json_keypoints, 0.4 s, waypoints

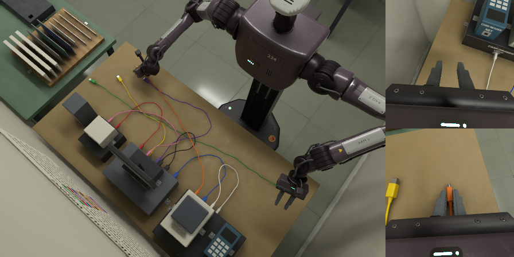R 307 -595 16, -7 -64 -76, -99 11 0, 12. L 472 391 221, 63 16 -76, 25 -97 1, 29. Base. Camera 807 232 1475, -27 -24 -93, -64 77 -1
{"right": {"points": [315.3, -517.8, 107.2, 322.3, -596.6, 15.6, 291.0, -593.2, 15.7]}, "left": {"points": [396.3, 371.6, 312.7, 477.7, 367.0, 221.3, 465.3, 414.4, 221.0]}, "base": [0.0, 0.0, 0.000]}

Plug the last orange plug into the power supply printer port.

{"right": {"points": [322.6, -516.5, 120.6, 326.0, -594.6, 29.0, 306.1, -593.0, 29.0]}, "left": {"points": [396.2, 371.6, 312.8, 477.6, 366.9, 221.4, 465.2, 414.3, 221.1]}, "base": [-0.1, 0.0, 0.000]}
